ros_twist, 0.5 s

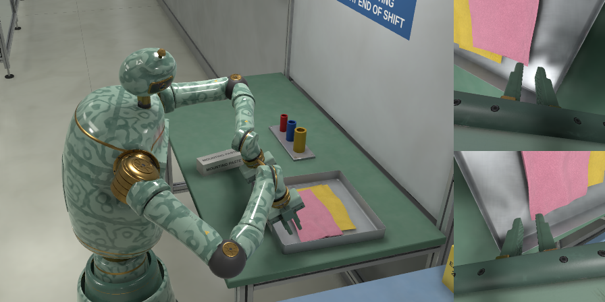R 550 -164 54, 41 10 -91, 89 18 42, 20. L 506 48 54, 41 8 -91, -89 -18 -42, 20. Base. Camera 264 -1396 1048, 6 86 -50, 100 -7 0

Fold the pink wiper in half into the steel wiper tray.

right_twist: {linear: {x: -0.082, y: -0.003, z: 0.164}, angular: {x: -0.01, y: 0.01, z: 0.00}}
right_gripper: {position: 0.060}
left_twist: {linear: {x: -0.085, y: -0.003, z: 0.169}, angular: {x: 0.01, y: 0.01, z: 0.00}}
left_gripper: {position: 0.060}
cmd_vel: {linear: {x: 0.000, y: 0.000}, angular: {z: 0.000}}
